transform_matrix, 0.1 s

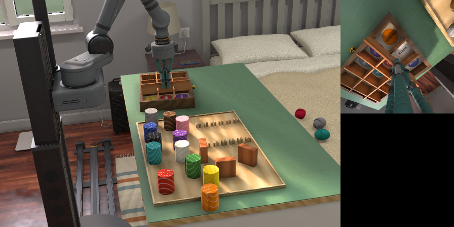R 432 156 88, 2 0 -100, -12 -99 0, 10. Base. Camera 156 -1715 861, 14 89 -44, 98 -18 -5
matrix: 0.993 -0.116 0.022 0.432 -0.116 -0.993 0.001 0.156 0.022 -0.004 -1.000 0.088; gripper: 0.010
base: 0.000 0.000 0.000

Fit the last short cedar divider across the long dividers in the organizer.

matrix: 0.993 -0.116 0.022 0.431 -0.116 -0.993 0.001 0.157 0.022 -0.004 -1.000 0.084; gripper: 0.000
